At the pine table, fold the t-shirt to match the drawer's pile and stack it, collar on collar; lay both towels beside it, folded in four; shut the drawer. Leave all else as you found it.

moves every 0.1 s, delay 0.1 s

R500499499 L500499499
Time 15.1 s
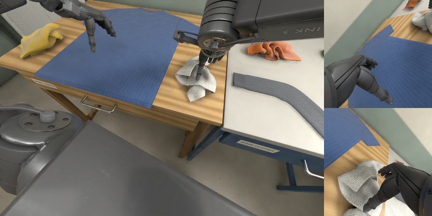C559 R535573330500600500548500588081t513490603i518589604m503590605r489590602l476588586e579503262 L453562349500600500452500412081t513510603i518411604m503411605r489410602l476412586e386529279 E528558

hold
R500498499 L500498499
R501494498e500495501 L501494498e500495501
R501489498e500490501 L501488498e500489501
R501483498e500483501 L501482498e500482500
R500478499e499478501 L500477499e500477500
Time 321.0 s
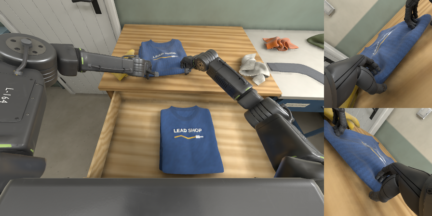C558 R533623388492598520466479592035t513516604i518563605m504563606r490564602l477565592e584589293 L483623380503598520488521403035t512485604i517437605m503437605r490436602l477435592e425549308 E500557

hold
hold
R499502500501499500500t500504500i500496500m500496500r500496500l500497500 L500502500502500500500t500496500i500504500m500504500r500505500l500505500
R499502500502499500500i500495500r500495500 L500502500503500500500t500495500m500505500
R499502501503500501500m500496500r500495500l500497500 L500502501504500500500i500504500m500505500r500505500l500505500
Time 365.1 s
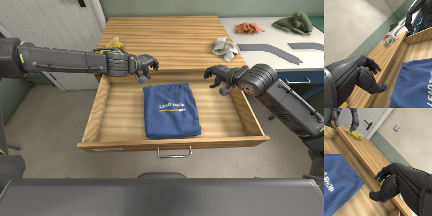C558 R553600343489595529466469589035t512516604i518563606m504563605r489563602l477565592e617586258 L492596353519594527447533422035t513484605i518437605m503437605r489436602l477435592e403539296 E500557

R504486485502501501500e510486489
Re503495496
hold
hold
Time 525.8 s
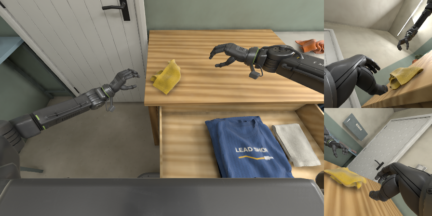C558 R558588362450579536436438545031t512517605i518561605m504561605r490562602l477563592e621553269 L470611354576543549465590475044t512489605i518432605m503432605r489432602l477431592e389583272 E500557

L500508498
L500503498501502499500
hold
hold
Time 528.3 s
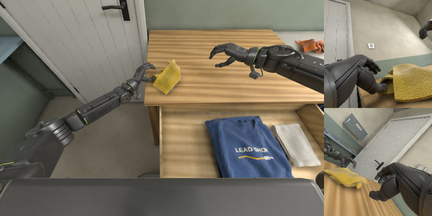C558 R558588362450579536436438545031t512517605i518561605m504561605r490562602l477563592e621553269 L490616375575541552494583444035t513484604i517437605m503436605r489437602l477435592e412599283 E500557

hold
hold
L502499501
L504499502
L505499503
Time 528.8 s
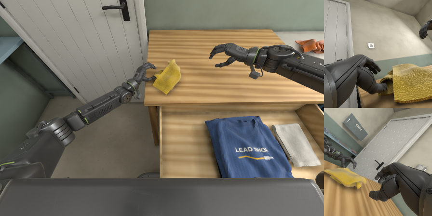C558 R558588362450579536436438545031t512517605i518561605m504561605r490562602l477563592e621553269 L491616375575541552494583444035t513484604i517437605m503436605r489437602l477435592e413599283 E500557

L505500503
L504500502
hold
hold
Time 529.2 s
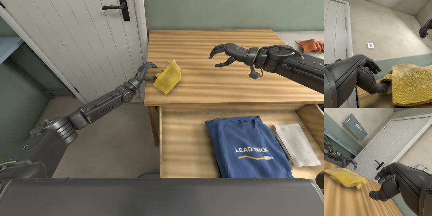C558 R558588362450579536436438545031t512517605i518561605m504561605r490562602l477563592e621553269 L492616376575541552494583444035t513484604i517437605m503436605r489437602l477435592e414599284 E500557

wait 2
L499500498t500495500i500505500m500505500r500504500l500505500
hold
L499501497i500505500m500505500r500504500l500505500
Lt500496500i500505500m500505500r500504500l500505500
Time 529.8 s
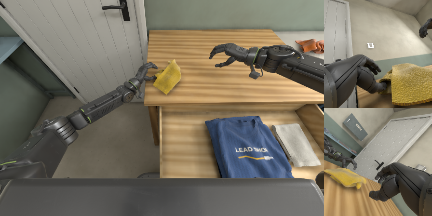C558 R558588362450579536436438545031t512517605i518561605m504561605r490562602l477563592e621553269 L492617376575541552494583444028t513481604i517441605m503440605r489439602l476438592e415599284 E500557

L499501497t500496500i500505500m500505500r500504500l500505500
L499501497t500496500i500505500m500505500r500504500l500505500
Lt500496500i500505500m500505500r500504500l501506500
L499501498t500496500i500505500m500505500r500504500l501506500
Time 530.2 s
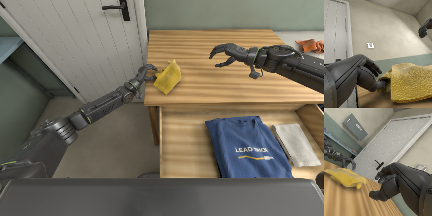C558 R558588362450579536436438545031t512517605i518561605m504561605r490562602l477563592e621553269 L492617376575541552494583444018t513477604i517446605m503446605r489444602l476444592e414600284 E500557

Lt500496500i500505500m500505500r500504500l500506500
Lt500496500i500506500m500505500r500504500l500506500
Lt500495500i500506500m500505500r500504500l500505500
Lt500495500i500506500m500505500r500504500l500506500
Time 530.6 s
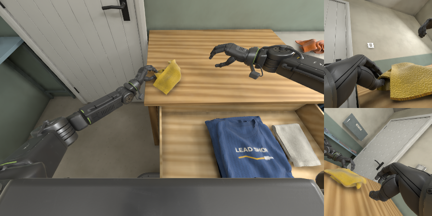C558 R558588362450579536436438545031t512517605i518561605m504561605r490562602l477563592e621553269 L492618375575541552494583444008t513472605i517452606m503452605r489449602l477451592e414600284 E500557

Lt500495500i500506499m500505500r500504500l500506500
Lt500495500i500506498m500505500r500504500l500506500
Lt500493500i500506498m500505500r500504500
Lt500492499m500505499r500504500
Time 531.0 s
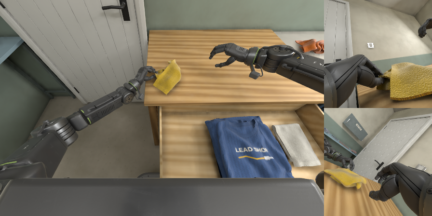C558 R558588362450579536436438545031t512517605i518561605m504561605r490562602l477563592e621553269 L492618375575541552494583444000t513470605i518457606m503457606r489454602l476458592e414600284 E500557

Lt501491497m500503498r500507500
Lt501486495i499508497m500505497
Lt501483494i498510496m501505497
hold
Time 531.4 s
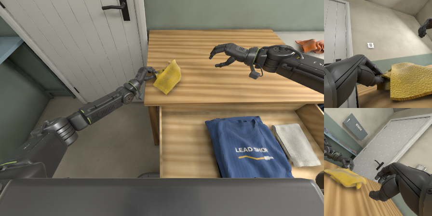C558 R558588362450579536436438545031t512517605i518561605m504561605r490562602l477563592e621553269 L492618375575541552494583444000t513469606i518457606m503459606r489460602l477460592e414600284 E500557

hold
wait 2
L498494497502502503500
L496489496504503505500
L495485495505504507500
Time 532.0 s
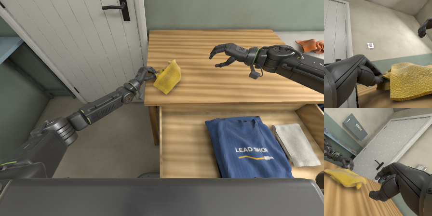C558 R558588362450579536436438545031t512517605i518561605m504561605r490562602l477563592e621553269 L492617375575541552493583445000t512468605i517457606m504459606r489462602l477460592e414600284 E500557

L494483495505504508500
L495483495505504509500
L495482495505505509500
L498479495505506510500
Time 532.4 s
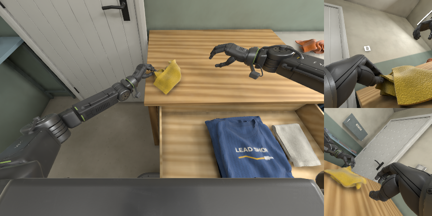C558 R558588362450579536436438545031t512517605i518561605m504561605r490562602l477563592e621553269 L491613374573545551483585450000t512468605i517457606m504459606r489462602l477460592e410595284 E500557

L500475495506507511500
L502472495507508512500
L503471495507508513500
L504471495507508513500
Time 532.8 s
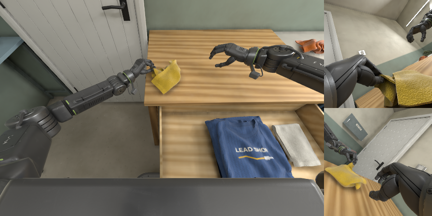C558 R558588362450579536436438545031t512517605i518561605m504561605r490562602l477563592e621553269 L491605373571550549470585457000t512468605i517457606m504459606r489462602l477460592e405587287 E500557

L504472495506507513500
L502480496504505509500
L501489497502503505500
hold
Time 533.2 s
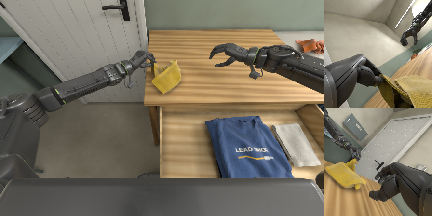C558 R558588362450579536436438545031t512517605i518561605m504561605r490562602l477563592e621553269 L492597372568556547456583466000t512468605i517457606m504459606r489462602l477460592e402577290 E500557

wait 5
L500499498
hold
hold
hold
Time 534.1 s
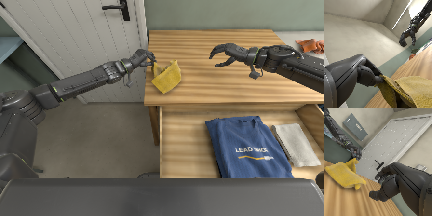C558 R558588362450579536436438545031t512517605i518561605m504561605r490562602l477563592e621553269 L492596371567557547453582467000t512468605i517457606m504459606r489462602l477460592e402575291 E500557

L503489498500501500500
L506478498500501501500
L509469497499502501500
L510466497499502502500
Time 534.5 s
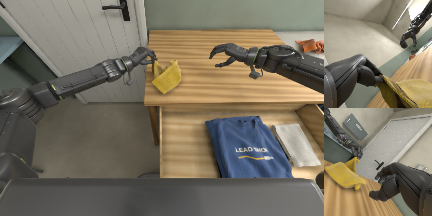C558 R558588362450579536436438545031t512517605i518561605m504561605r490562602l477563592e621553269 L493593371567558546452582468000t512468605i517457606m504459606r489462602l477460592e402573291 E500557

L510466497
L510466498499502502500
L510466497
L510465497499502501500
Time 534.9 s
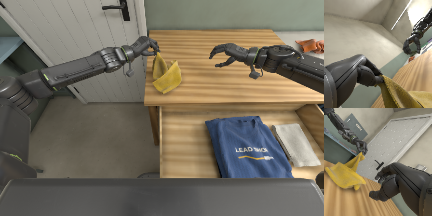C558 R558588362450579536436438545031t512517605i518561605m504561605r490562602l477563592e621553269 L497581370567560544450580468000t512468605i517457606m504459606r489462602l477460592e402566294 E500557

L510465497499502501500
L510466497499502501500
L510466497
L510468496500501501500
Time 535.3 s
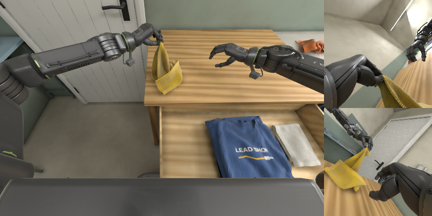C558 R558588362450579536436438545031t512517605i518561605m504561605r490562602l477563592e621553269 L500570370567561542448579468000t512468605i517457606m504459606r489462602l477460592e402556296 E500557

L511468496500501501500
L511468496500501501500
L510469496499501501500
L510469496499501501500
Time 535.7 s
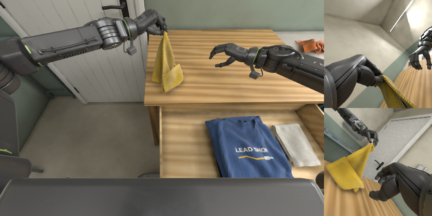C558 R558588362450579536436438545031t512517605i518561605m504561605r490562602l477563592e621553269 L504560369567562541447579468000t512468605i517457606m504459606r489462602l477460592e404548297 E500557

L510469496
L510469497500501501500
L510469496500501501500
L511469496500501501500
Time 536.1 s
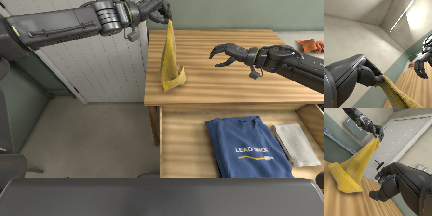C558 R558588362450579536436438545031t512517605i518561605m504561605r490562602l477563592e621553269 L507550368567563540446578468000t512468605i517457606m504459606r489462602l477460592e407538298 E500557

L511468496500501501500
L510470496500501501500
L506478497
hold
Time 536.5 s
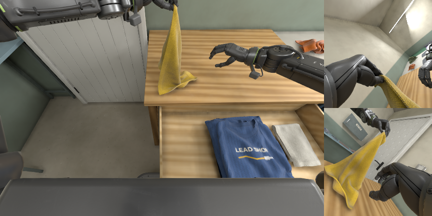C558 R558588362450579536436438545031t512517605i518561605m504561605r490562602l477563592e621553269 L511540367567564539444577469000t512468605i517457606m504459606r489462602l477460592e411527297 E500557

hold
hold
hold
hold
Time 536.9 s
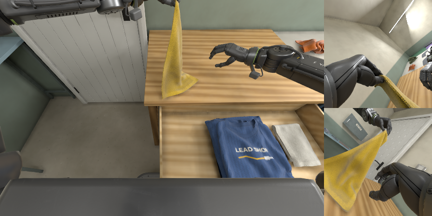C558 R558588362450579536436438545031t512517605i518561605m504561605r490562602l477563592e621553269 L512538367567564538444577468000t512468605i517457606m504459606r489462602l477460592e412524296 E500557

hold
hold
hold
R507502489501501501500t500497500i500504500m500504500r500504500l500504500 L503489501500498500500
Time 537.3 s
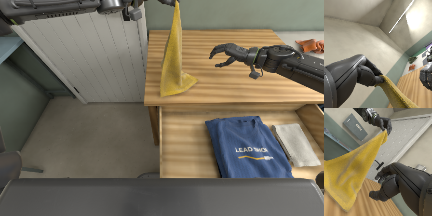C558 R558588362450579536436438545031t512517605i518561605m504561605r490562602l477563592e621553269 L512538367567564538444577469000t512468605i517457606m504459606r489462602l477460592e412524296 E500557

R515504479502502502500t500491500i500509500m500510500r500509500l500509500 L507479503500495500500
R522506472503503503500t500486500i500514500m500514500r500513500l500514499 L511470504500493499500
R524506469503503504500t500487500i500512500m500512500r500512500l500511499 L512467504501493499500
R524507468503504504500r500508500 L511467504501493499500
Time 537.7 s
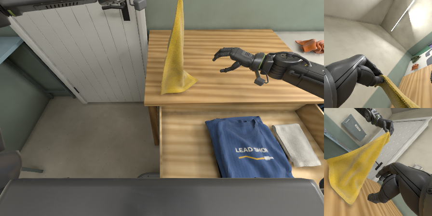C558 R563590356449577539438436546053t512507605i518572605m504572605r489572602l476575591e624554263 L514532369565564542446577466000t512468605i517457606m504459606r489462602l477460592e414521296 E500557

R523507469503504504500l500502499 L510467505501492499500
R523508469503503504500 L510469506501492499500
R523508469503503504500m500501500 L512471506500491499500
R524507469503503504500l500502499 L514475506501491499500
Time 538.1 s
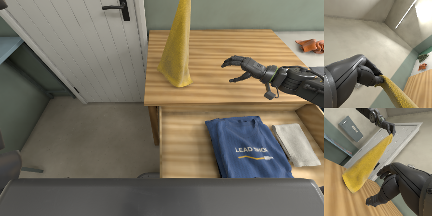C558 R571592346447573544443431546063t512501605i518577605m504577605r489577602l477577591e628556251 L518522371561563548450578462000t512468605i517457606m504459606r489462602l477460592e419516296 E500557

R524507469503503504500 L515479506501490499500
R523507469503503504500 L516484507501489499500
R522507470503503504500 L517487507501489499500
R516505478 L518489507502489498500
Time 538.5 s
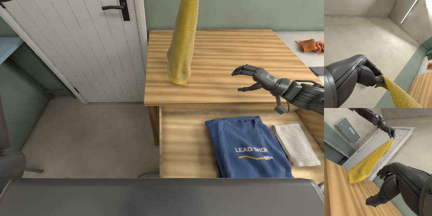C558 R579595336446569548448427545063t512501605i518577605m504577605r489578602l477576591e629554240 L523515374556562555455578457000t512468605i517457606m504459606r489462602l477460592e425515298 E500557

L518490507502488498500
L518491507502489498500
L518492507502489499500
L519494507501490499500
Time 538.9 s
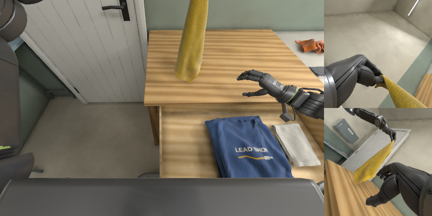C558 R582596332445567550450426545063t512501605i518577605m504577605r489578602l477576591e630553235 L529512377550561562462580453000t512468605i517457606m504459606r489462602l477460592e433517301 E500557

L519495506501490499500
L519497505501491499500
L519499505502491499500
L519500505502492499500
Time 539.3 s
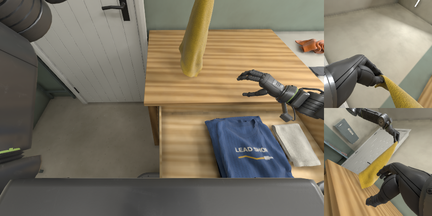C558 R582596332445567550450426545063t512501605i518577605m504577605r489578602l477576591e630553235 L536511380543560568468580449000t512468605i517457606m504459606r489462602l477460592e442517303 E500557

L519501506502492499500
L519501506501492499500
L519501505501492499500
L519500505501492499500
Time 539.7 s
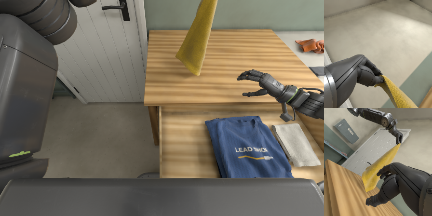C558 R582596332445567550450426545063t512501605i518577605m504577605r489578602l477576591e630553235 L542512382537558572473581448000t512468605i517457606m504459606r489462602l477460592e452519304 E500557

L517500505502492499500
L512500503
L506500501501497500500
hold
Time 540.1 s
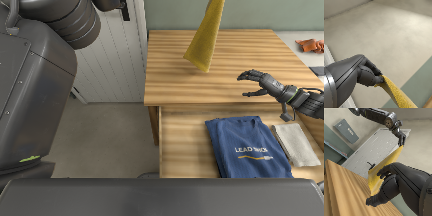C558 R582596332445567550450426545063t512501605i518577605m504577605r489578602l477576591e629553235 L548512384532557576478582447000t512468605i517457606m504459606r489462602l477460592e462520303 E500557

hold
hold
hold
hold
